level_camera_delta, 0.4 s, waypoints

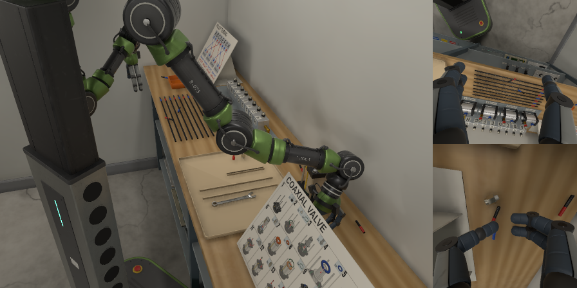R 349 861 818, 12 99 1, 87 -11 48, 18, tips 0 -18 130, 12 17 130, -12 17 131. L -360 657 1491, 0 100 0, -44 0 90, 126, tips 0 75 145, 12 -74 147, -12 -74 147. Base. Camera 1780, 0 55 83, 100 -1 0

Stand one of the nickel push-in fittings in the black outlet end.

R490535486506552498501t500500500i500500500m500500500 L500500500 B500500500
